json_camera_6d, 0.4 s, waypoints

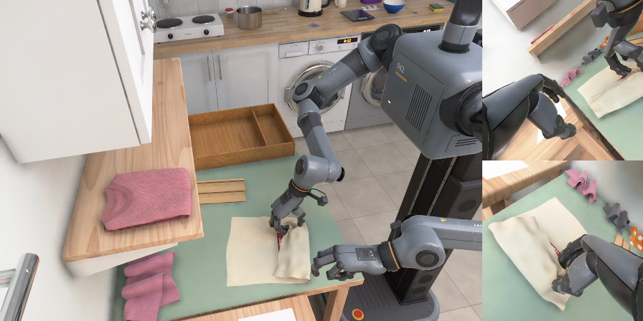R 155 205 1049, 30 70 65, -94 35 6, 39, tips 17 19 123, 26 75 125, 6 75 125, -13 41 66. L 222 276 834, -37 69 62, 93 32 19, 60, tips 17 -8 123, 27 -84 125, 6 -84 125, -13 -41 67. Base. Camera 1699, -5 -77 -64
{"right": {"position": [0.155, 0.205, 1.049], "rotation": [0.181, 0.626, -0.759, -0.936, 0.346, 0.063], "gripper": 0.039, "thumb": [0.017, 0.019, 0.123], "index": [0.026, 0.075, 0.125], "middle": [0.006, 0.075, 0.125], "ring": [-0.013, 0.041, 0.066]}, "left": {"position": [0.222, 0.276, 0.834], "rotation": [0.070, -0.646, 0.760, 0.927, 0.324, 0.190], "gripper": 0.060, "thumb": [0.017, -0.008, 0.123], "index": [0.027, -0.084, 0.125], "middle": [0.006, -0.084, 0.125], "ring": [-0.013, -0.041, 0.067]}, "base": [0.000, 0.000, 0.000]}

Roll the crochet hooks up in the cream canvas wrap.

{"right": {"position": [0.155, 0.204, 1.049], "rotation": [0.181, 0.626, -0.759, -0.936, 0.346, 0.063], "gripper": 0.032, "thumb": [0.017, 0.025, 0.123], "index": [0.026, 0.072, 0.125], "middle": [0.006, 0.072, 0.124], "ring": [-0.013, 0.041, 0.067]}, "left": {"position": [0.222, 0.276, 0.834], "rotation": [0.070, -0.646, 0.760, 0.927, 0.324, 0.190], "gripper": 0.059, "thumb": [0.017, -0.008, 0.123], "index": [0.027, -0.084, 0.125], "middle": [0.006, -0.085, 0.125], "ring": [-0.013, -0.041, 0.067]}, "base": [0.000, 0.000, 0.000]}
